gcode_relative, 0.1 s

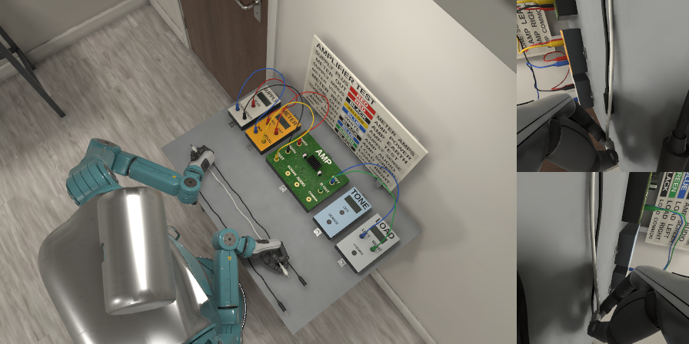R 355 -138 24, 0 -82 -57, 100 0 0, 0, tips 15 37 124, 16 58 126, 6 44 66. L 354 363 24, 1 83 -56, -100 1 0, 0, tips 15 -37 124, 16 -58 125, 7 -44 65. Base. Camera 183 -246 1348, 21 29 -93, 81 -59 0

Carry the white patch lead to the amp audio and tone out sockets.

T1 G91 G1 X9.9 Y0.0 Z14.6 A3.2 B-0.1 C-0.2 S0.0
T2 G91 G1 X7.8 Y-2.6 Z14.4 A-3.2 B0.1 C0.4 S0.0
T2 M100 (thumb) -0.5 1.1 0.5
T2 M100 (index) -0.5 -1.4 0.5
